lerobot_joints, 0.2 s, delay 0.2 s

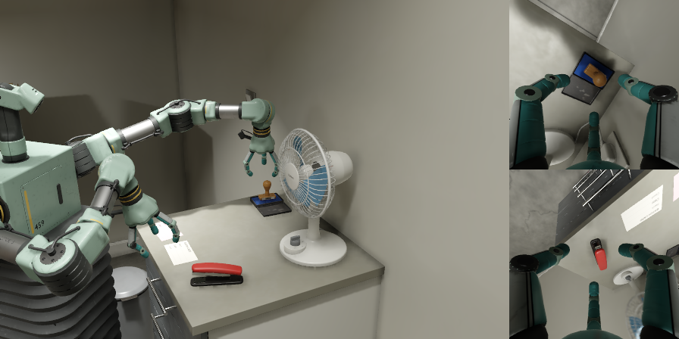R joints 88 17 -66 119 -137 119 171, 426 31 1061, 23 29 -93, 33 87 36, 82, tips 0 -49 146, 42 25 147, -43 24 147. L joints 114 54 -119 49 131 -114 -49, 524 622 1045, -5 21 -98, -22 95 21, 81, tips 0 48 146, 42 -24 147, -42 -24 147. Torso joints 353. Camera 1065 -998 1750, -31 87 -38, 94 33 -1
{"right_j1.pos": 88.3, "right_j2.pos": 17.3, "right_j3.pos": -66.4, "right_j4.pos": 119.1, "right_j5.pos": -137.1, "right_j6.pos": 118.8, "right_j7.pos": 170.8, "right_grip.pos": 58, "right_thumb_x.pos": 0.0, "right_thumb_y.pos": -49.1, "right_thumb_z.pos": 146.3, "right_index_x.pos": 42.2, "right_index_y.pos": 24.7, "right_index_z.pos": 146.8, "right_middle_x.pos": -42.7, "right_middle_y.pos": 24.3, "right_middle_z.pos": 146.6, "left_j1.pos": 114.2, "left_j2.pos": 54.5, "left_j3.pos": -119.1, "left_j4.pos": 48.6, "left_j5.pos": 131.3, "left_j6.pos": -113.7, "left_j7.pos": -49.0, "left_grip.pos": 57, "left_thumb_x.pos": 0.0, "left_thumb_y.pos": 48.3, "left_thumb_z.pos": 146.5, "left_index_x.pos": 41.7, "left_index_y.pos": -24.3, "left_index_z.pos": 146.6, "left_middle_x.pos": -41.8, "left_middle_y.pos": -24.2, "left_middle_z.pos": 146.6, "t1.pos": 353.2}

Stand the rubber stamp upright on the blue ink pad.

{"right_j1.pos": 88.4, "right_j2.pos": 17.2, "right_j3.pos": -66.4, "right_j4.pos": 118.9, "right_j5.pos": -137.0, "right_j6.pos": 118.7, "right_j7.pos": 170.7, "right_grip.pos": 57, "right_thumb_x.pos": 0.0, "right_thumb_y.pos": -48.8, "right_thumb_z.pos": 146.3, "right_index_x.pos": 41.9, "right_index_y.pos": 24.4, "right_index_z.pos": 146.8, "right_middle_x.pos": -42.6, "right_middle_y.pos": 24.0, "right_middle_z.pos": 146.6, "left_j1.pos": 126.4, "left_j2.pos": 58.8, "left_j3.pos": -124.2, "left_j4.pos": 66.6, "left_j5.pos": 137.4, "left_j6.pos": -122.0, "left_j7.pos": -33.1, "left_grip.pos": 57, "left_thumb_x.pos": 0.0, "left_thumb_y.pos": 47.9, "left_thumb_z.pos": 146.3, "left_index_x.pos": 41.5, "left_index_y.pos": -24.2, "left_index_z.pos": 146.4, "left_middle_x.pos": -42.1, "left_middle_y.pos": -24.5, "left_middle_z.pos": 146.6, "t1.pos": 352.6}
